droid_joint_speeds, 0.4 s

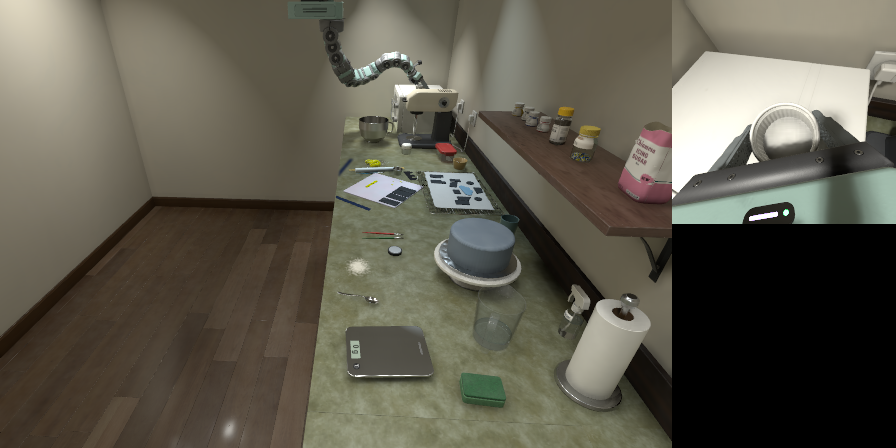R joints 1 10 -30 27 -37 -31 142, 750 235 1216, 62 35 -70, 50 -87 0, 89. Torso joints 588. Base. Camera 303 -2625 1727, -5 86 -50, 100 6 0

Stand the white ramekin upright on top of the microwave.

[0.02, -0.02, 0.00, -0.01, 0.02, 0.02, -0.01, 0.36, 0.000, 0.000, 0.000, 0.000]
